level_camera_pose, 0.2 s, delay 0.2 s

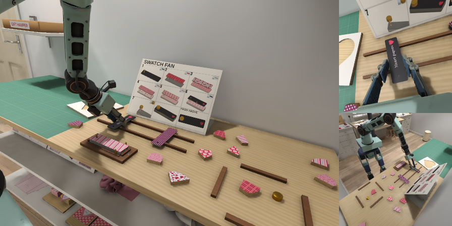R -200 379 761, 30 76 58, 88 0 -47, 44. Camera 413, 3 40 92, 100 -7 0
R450595440530576558588500453044

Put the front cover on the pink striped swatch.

R450587437533576556586500450035
